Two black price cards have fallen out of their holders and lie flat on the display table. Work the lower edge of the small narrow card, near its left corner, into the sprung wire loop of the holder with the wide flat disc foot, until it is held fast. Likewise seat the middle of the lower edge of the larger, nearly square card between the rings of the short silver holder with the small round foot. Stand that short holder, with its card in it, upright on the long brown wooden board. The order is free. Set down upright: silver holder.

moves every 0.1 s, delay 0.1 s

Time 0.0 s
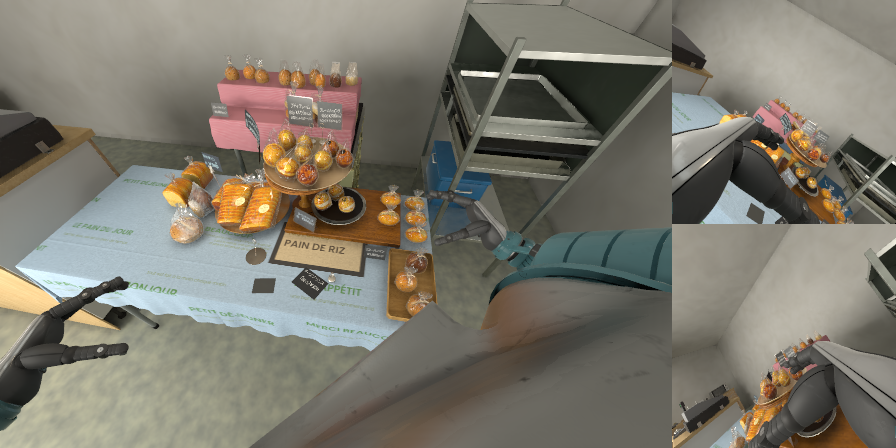C549 R556604343401512508505472596096t515488623i521606624m504606625e606586249 L414598286585517550550504413096t515512623i521394624m504394625e428610186

hold
R499500501
R497499503501500500500
R493497507503501501500e498504506
R487494512506501502500e497506510
R482492516507502503500e496509515
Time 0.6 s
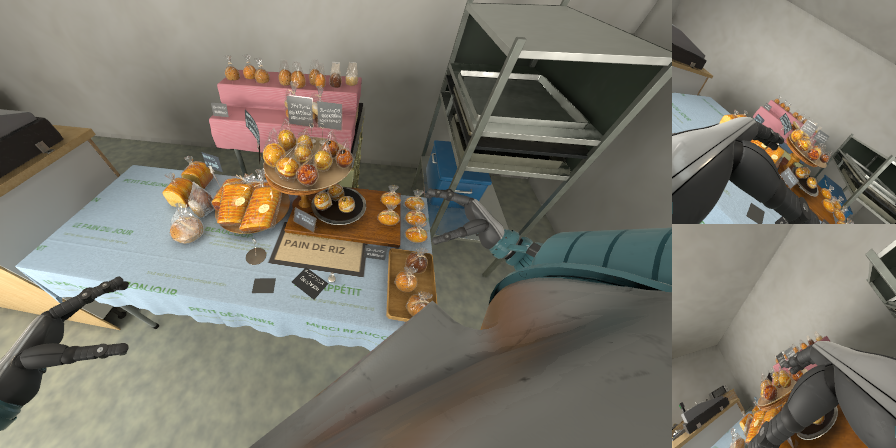C549 R554603345401510509506470595096t515488623i521606624m504606625e605588252 L414598286585517550550504413096t515512623i521394624m504394625e428610186

R477490520509503503500e495511518
R472488524510503503500e493512523
R467485527510504503500e491512527
R463482529510505502500e489512531
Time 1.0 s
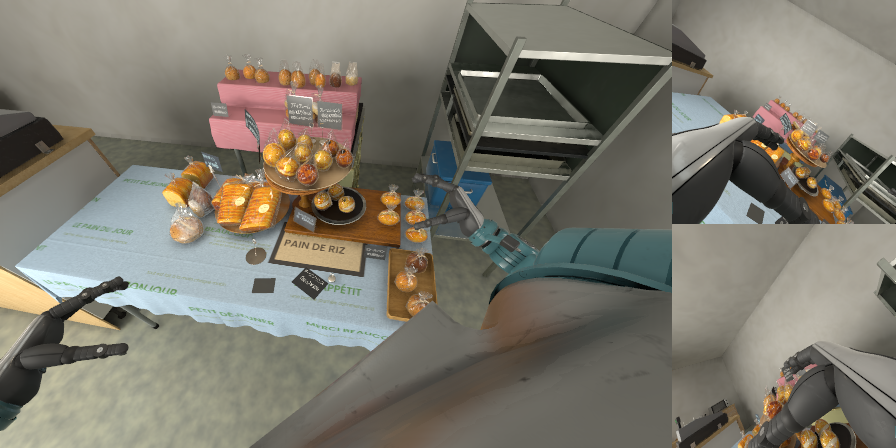C549 R545599353401505513510459591096t515488623i521606624m504606625e603591258 L414598286585517550550504413096t515512623i521394624m504394625e428610186

R459480530511505501500e488511534
R455479531510505499500e487509539
R452478531509504497500e486507541
R448477529509504495500e485503544
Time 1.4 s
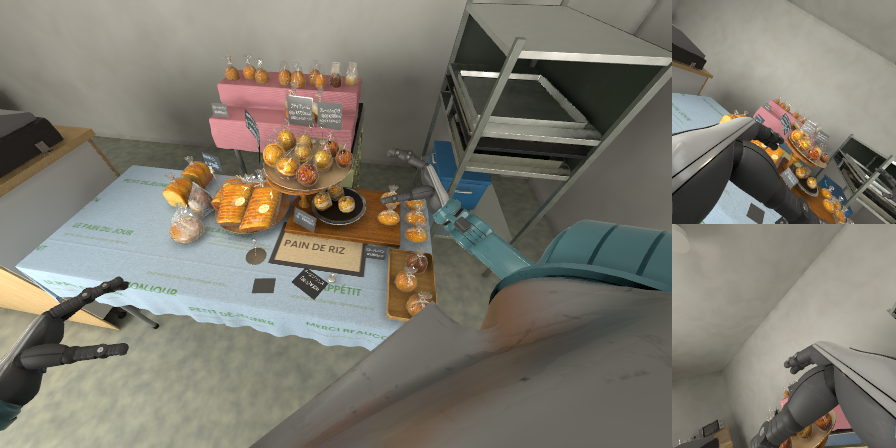C549 R526589367402501521517445582096t515488623i521606624m504606625e596596277 L414598286585517550550504413096t515512623i521394624m504394625e428611186

R445477526508503492500e484499545
R443477522508502489500e484494545
R443478517508500485500e484490546
R444481512509498481500e486485545
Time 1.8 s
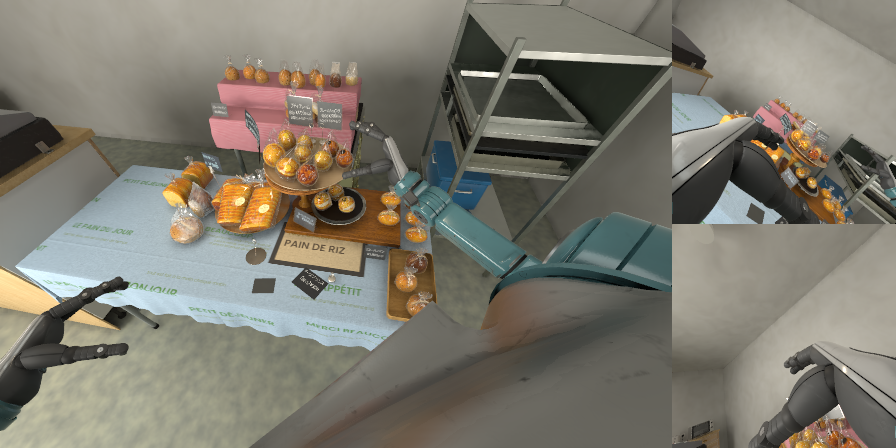C549 R502580378404510525512434574096t515488623i521606624m504606625e589595296 L414599286585517550550504414096t515512623i521394624m504394625e428611186

R447485507510497478500e487481543
R452488502511495476500
R458490498511493474500
R466492496511492473500e492469534
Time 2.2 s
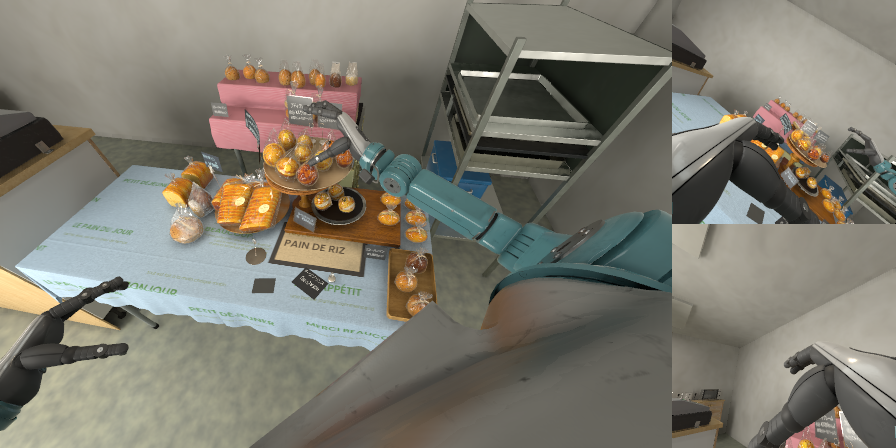C549 R481575380410537522485424563096t515488623i521606624m504606625e584585314 L414598286585517550550504414096t515512623i521394624m504394625e428610186

R475493495510491474500e493469529
R482494493509490475500e496467526
R490493494507490477500e498466523
R497492493505490479500e500466519
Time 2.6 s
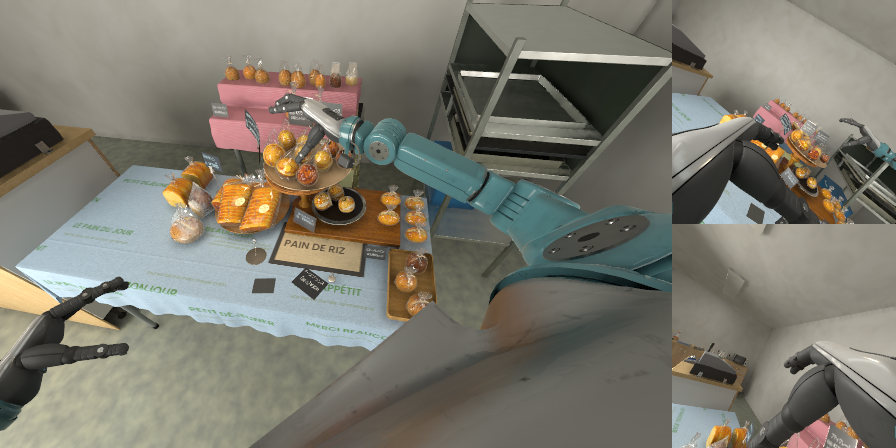C549 R472574378426565519450428548096t515488623i521606624m504606625e582572325 L414599286585517550550504413096t515512623i521394624m504394625e428611186

R502490493504490481500e501467515
R506489492503490483500e502470511
R510489492502490485500e503472508
R512490491502490487500e504475506
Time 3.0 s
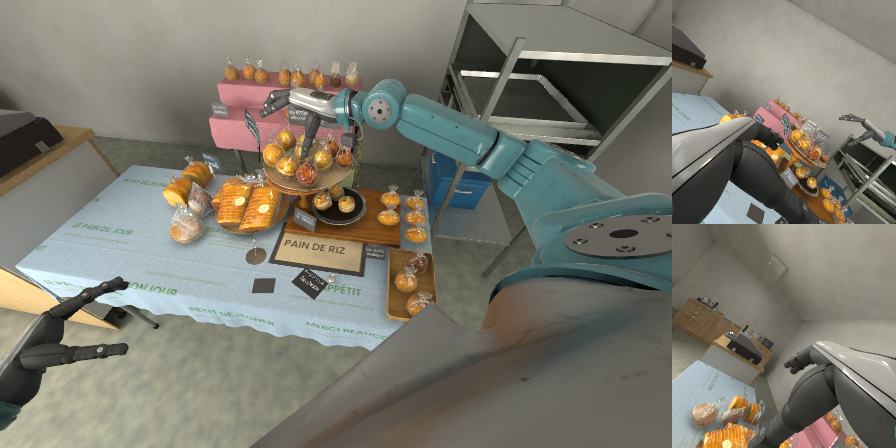C549 R474570374443581514426442535096t515488623i521606624m504606625e582559330 L414598286585517550550504413096t515512623i521394624m504394625e428610186

R513490491502491488500e505477504
R513490491501492490500e505480502
R513490492500493492500e504483501
R512492493500493493500e504486500
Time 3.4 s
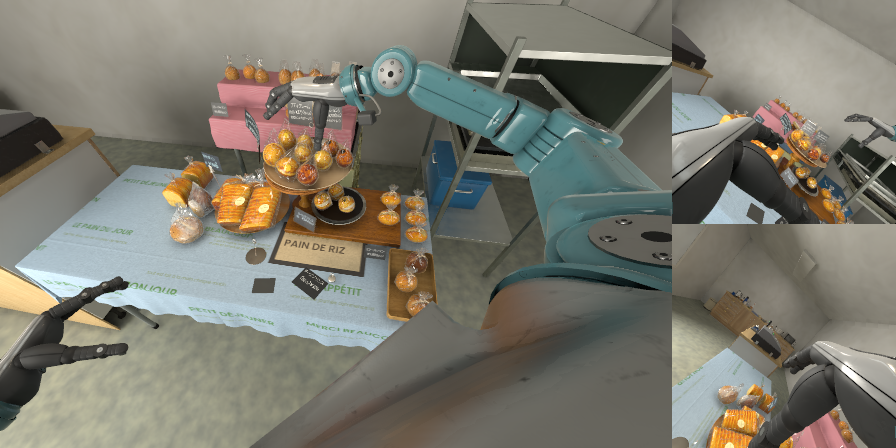C549 R480566370456589510414455524096t515488623i521606624m504606625e585550331 L414598286585517550550504413096t515512623i521394624m504394625e428610186

R511493494500494494500e503488500
R508494494500495496500e504491499
R506495495500496497500e502493500
R504497497
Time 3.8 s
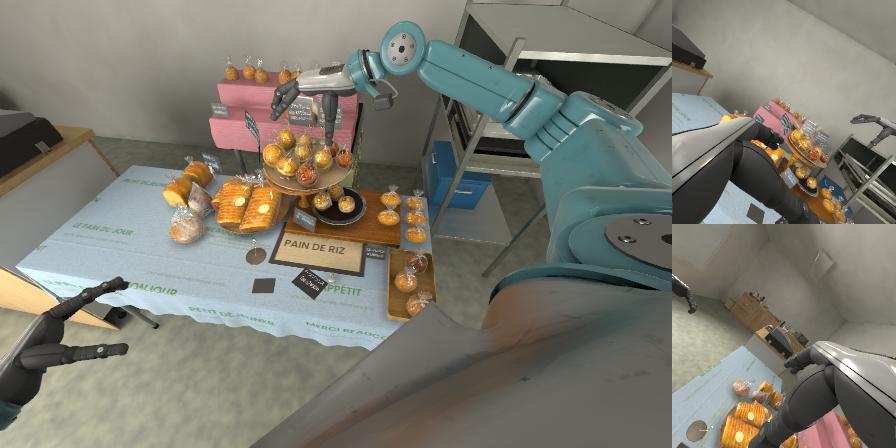C549 R484564368462592506409461516096t515488623i521606624m504606625e586546331 L414598286585517550550504413096t515512623i521394624m504394625e428611186

hold
hold
L503498508499501505500t500499500i500501500m500501500
L506496516497503510500t500495501i500503501m500502500
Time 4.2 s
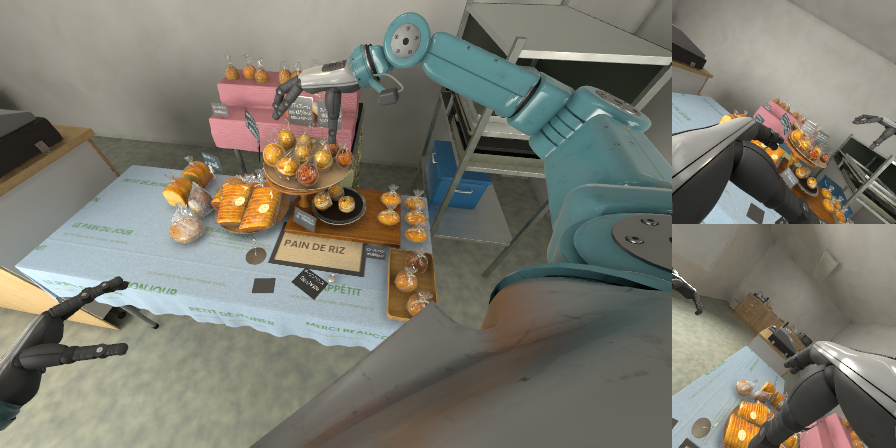C549 R485563367463593506409462515096t515488623i521606624m504606625e586546330 L414598286585518550550505413096t515512623i521394624m504394625e427610187

L509494523496504514500t500480504i500513503m500509500
L511493527495505517500t500495501i500505501m500502500
L512492529495505519500i500501500
L512492529495505519500t500499500i499500500m500500501
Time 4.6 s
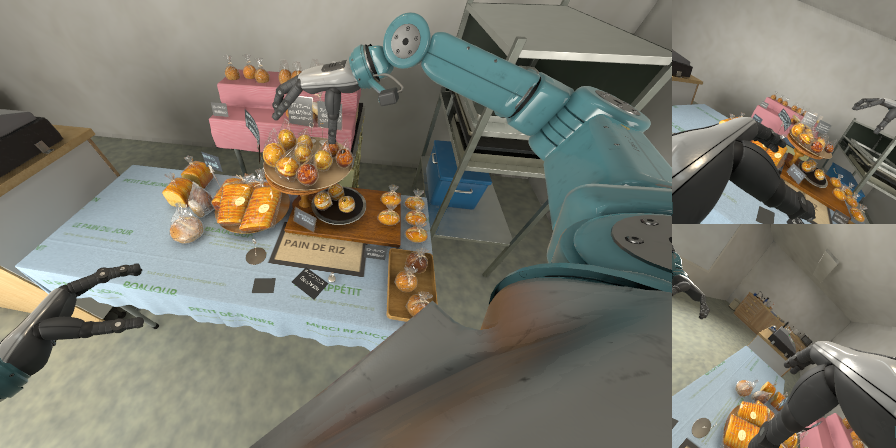C549 R485563367463593506409462515096t515488623i521606624m504606625e586546330 L418596296582539543542509410085t515501626i521403626m504399625e418607196

L513493529495505518500t500501499i500500499m500503500
L513493529495505518500t500498499i500503499m500504499
L513493529495505518500t500499499m500504499
L513493529495505518500t500496500i500504500m500505500
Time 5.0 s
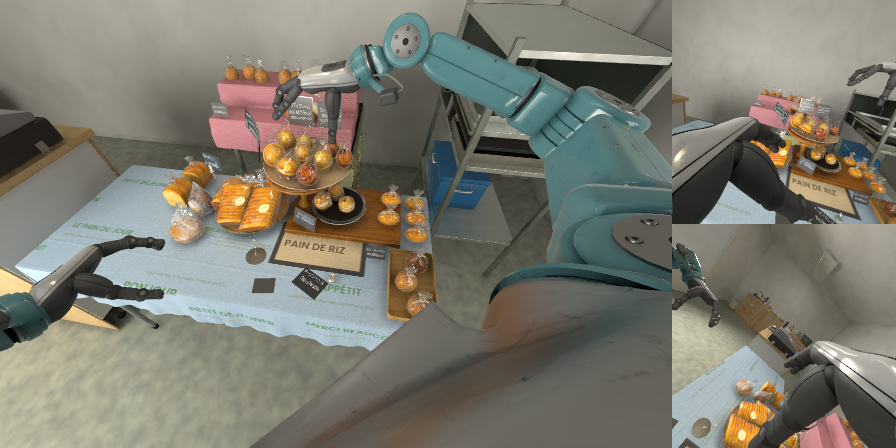C549 R485563367463593506409462515096t515488623i521606624m504606625e586546330 L422595306573560534534512407084t515502625i521404626m504401625e413603206

L513493529495505519500t500496500i500505500m500506500
L513493529495505519500t500495500i500506500m500506500
L513493529495505518500t500496500i500505500m500505500
L514493529495505518500t500495500i500505500m500505500
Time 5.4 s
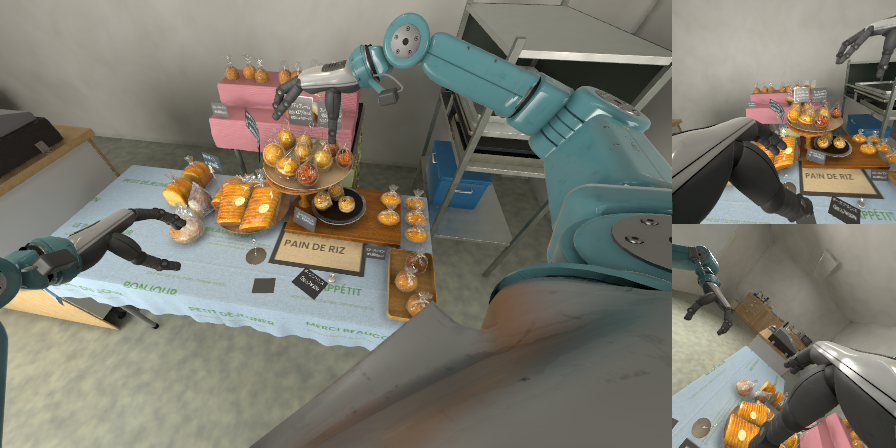C549 R485563367463593506409462515096t515488623i521606624m504606625e586546330 L428592320554581522522512403072t515496624i521410625m504408625e408593226

L514493529495505519500t500496500i500504500m500505500e497470537
L514494529495505519500t500496500i500505500m500505500e494464535
L514494529495505518500t500496500m500505500e499465535
L514495529495505518500t500494500i500504500m500502500
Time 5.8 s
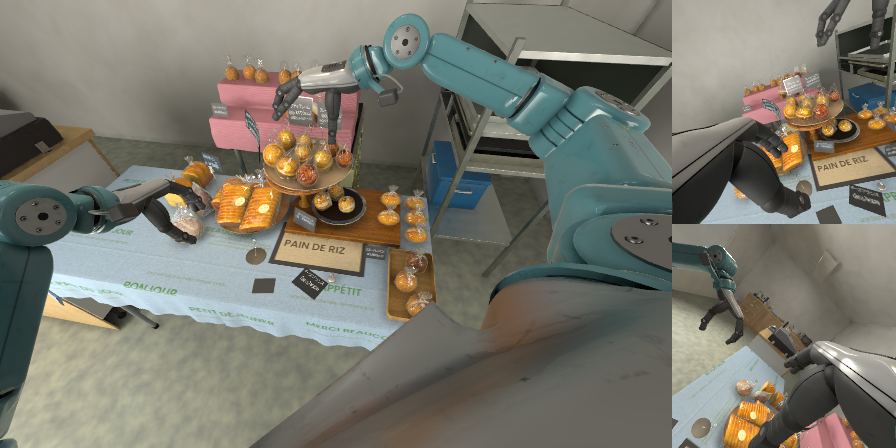C549 R485563367463593506409462515096t515488623i521606624m504606625e586546330 L432591332531594512511509401061t515492624i521416625m504414625e407580241

L514494529495505518500t501482498i500512499m500506499
L514494528496505518500t500497500i500504500m500504500
L511496523497504514500t499500500m500504500
L508497515498503510500m500502501
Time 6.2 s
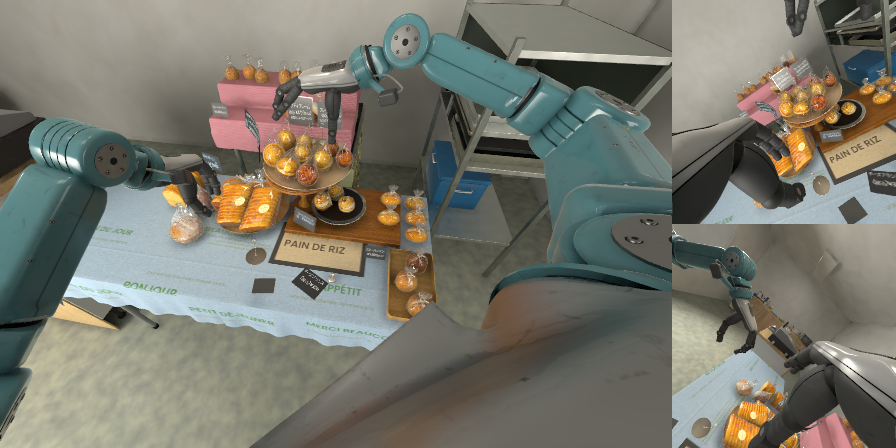C549 R485563367463593506409462515096t515488623i521606624m504606625e586546330 L437588343506600503502503400045t516482624i521423625m504420625e414568255

L503498508499501505500t500502500
hold
hold
hold
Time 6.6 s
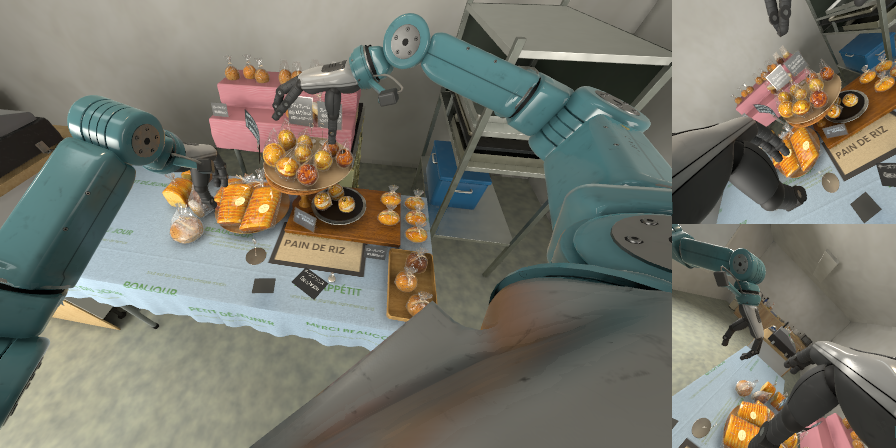C549 R485563367463593506409462515096t515488623i521606624m504606625e586546330 L438588346500600502501502400048t515485624i521422625m504421625e416566257

R500501500 L501502500
R500504500e499507501 L501504500e500505500
R500508500e498513501 L500508500e501510501
R500512500e498518502 L499512500e501515501
R500515501e498520502 L500515500e501519502
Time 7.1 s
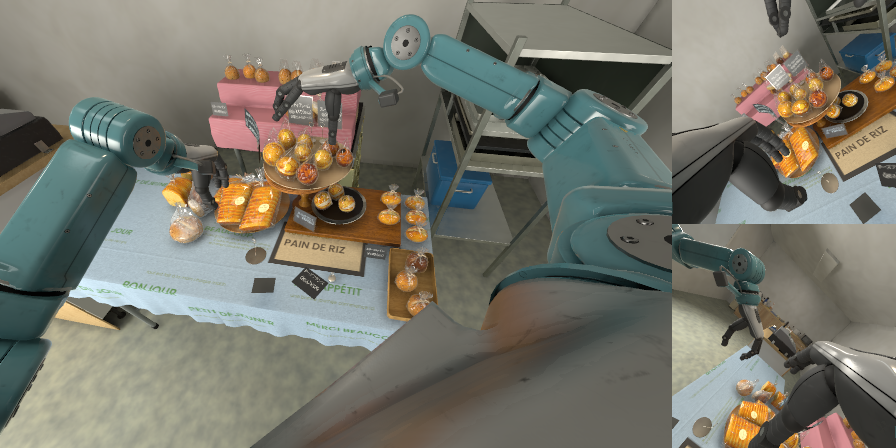C549 R485564367463593506409462515096t515488623i521606624m504606625e586548330 L439588346500600502501502400048t515485624i521422625m504421625e417568257

R500519500e498523502 L500519500e500523502
R499522500e499525502 L500523500e500526502
R499525501e499526502 L500526500e500527502
R500525501500500499500e499525502 L500525500e500526502
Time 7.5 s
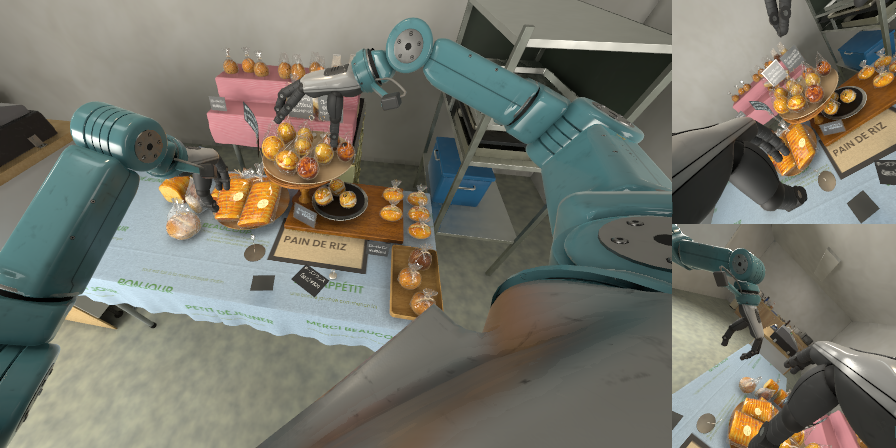C549 R486564366463593506409462515096t515488623i521606624m504606625e587551329 L440590344500600502501502400048t515485624i521422625m504421625e418571256

R500522500e500522502 L500521500e499524503
R500521500e500522502 L500521500e499524503
R500520500e500522502 L499520500499500500500e499523503
R500520500e501522502 L500520501e499523503
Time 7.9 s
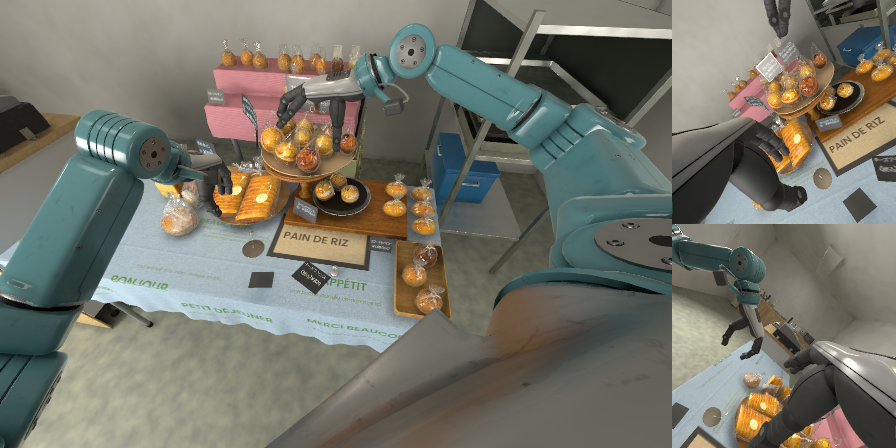C549 R487566364464593506408463515096t515488623i521606624m504606625e588552328 L441591342500600501501501400048t515485624i521422625m504421625e419572255

R500521500e501522502 L500521501e498525503
R500523500e500523502 L500523500e497527503
R500521501e500523502 L499522500e497527503
R500522501e500523502 L500521500e497526503
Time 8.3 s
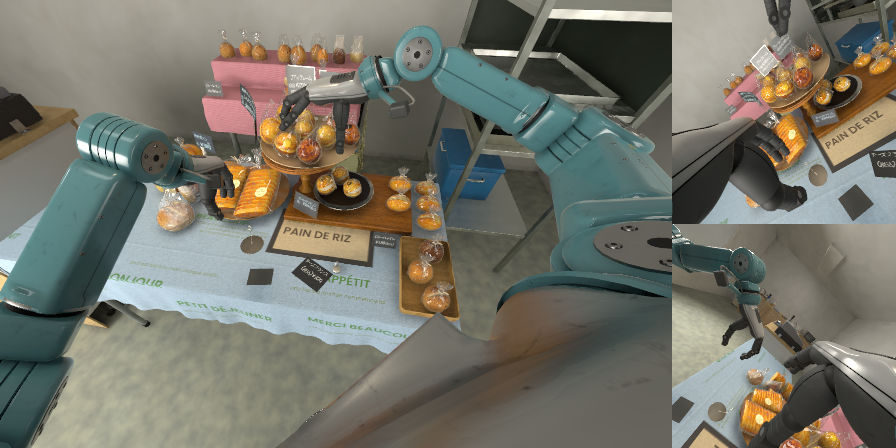C549 R489566361464593506408463516096t515488623i521606624m504606625e590552327 L443591340500600501501501400048t515485624i521422625m504421625e420574254

R500521500e500522502 L500520500e498526503
R500522500e501522502 L500522500e498526503
R500522500e501522502 L500522500e498526503
R500521500e501521502 L500522500e497526503
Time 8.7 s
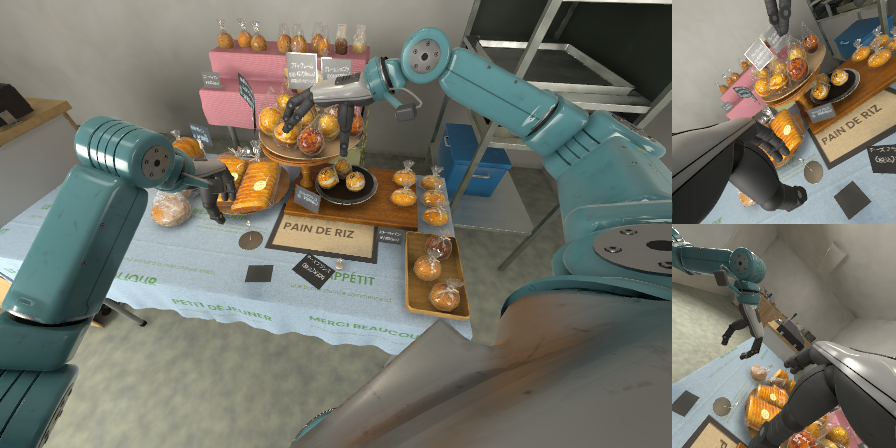C549 R491566359464593506408463515096t515488623i521606624m504606625e592553325 L445590337500600501501501400048t515485624i521422625m504421625e421576252

R500520500e500520503 L500521500e497525504
R499520500e500520503 L500520500e497525504
R500522500499500500500e501521502 L500521500e497526504
R500522500e501521502 L500521500e497526504
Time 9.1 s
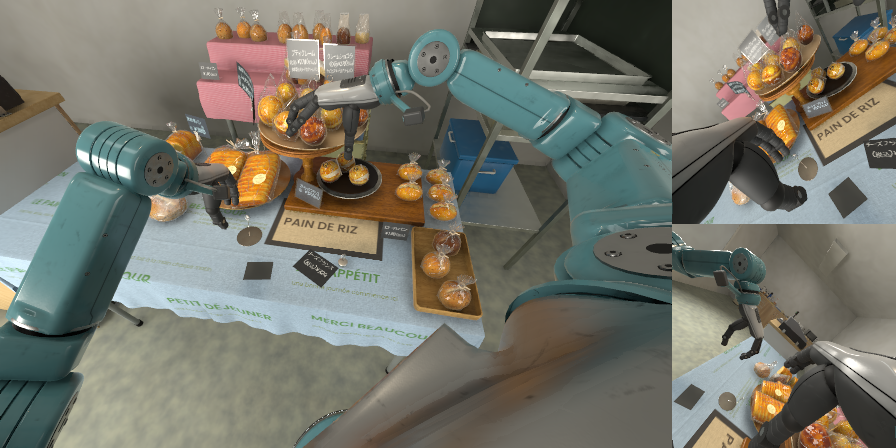C549 R493565356464593506408463515096t515488623i521606624m504606625e595552323 L447590334500600501501501400048t515485624i521422625m504421625e422578251

R500522500e501520502 L500523500e498527504
R500521500e501519502 L500521501e498526504
R500520500e501518502 L500520500e497525505
R500520500e501518502 L500520500e497525505
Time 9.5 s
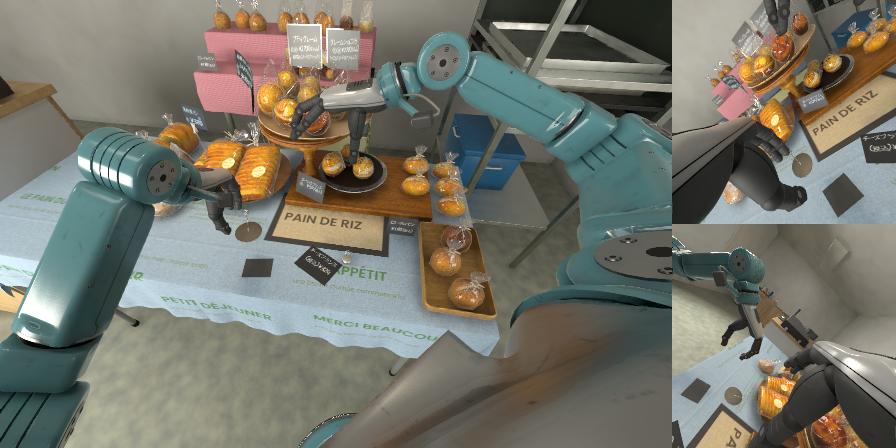C549 R496565352464593505408463516096t515488623i521606624m504606625e598551320 L449590331500600501501501400048t515485624i521422625m504421625e423579249

R500521500e502518502 L500522500e497526504
R500522500e502517502 L500521500e498526505
R500520500e502516502 L500520500e498526505
R500521500e502516502 L500520500e498526505
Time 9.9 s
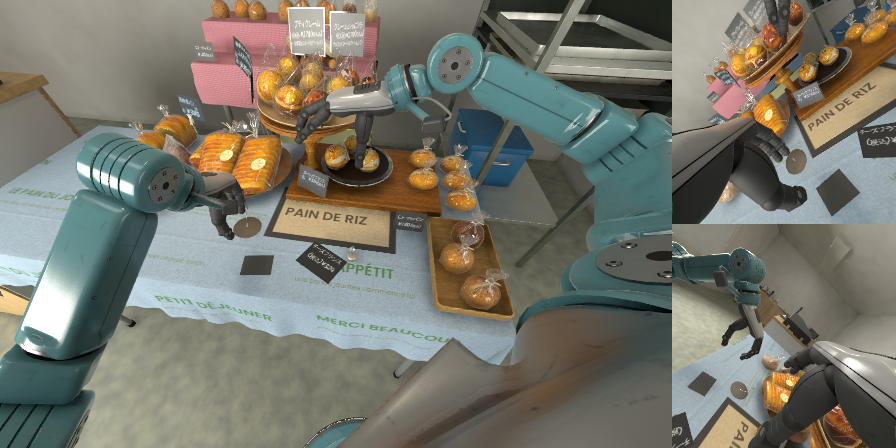C549 R498565349464593505408463516096t515488623i521606624m504606625e601549317 L452590327500600501501501400048t515485624i521422625m504421625e425581247

R500521500e503515501 L500520500e498526505
R500520500e503514501 L501520500e498526506
R500520500e503512501 L501521500e498527506
R500521500e503511500 L500521500e498527506
